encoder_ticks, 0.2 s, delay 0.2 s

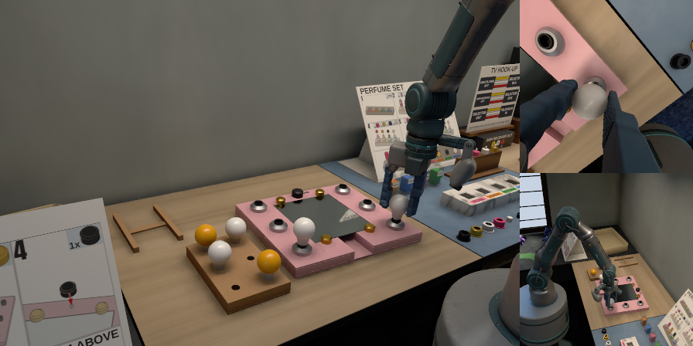R joints 14 22 130 0 28 -138, 421 -97 80, 0 0 -100, -83 -56 0, 42. Torso joints 114. Base. Camera -196 572 514, 83 -40 -39, -42 -91 4
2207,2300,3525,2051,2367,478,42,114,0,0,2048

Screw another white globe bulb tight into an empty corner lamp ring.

2188,2293,3537,2054,2361,924,32,114,0,0,2048
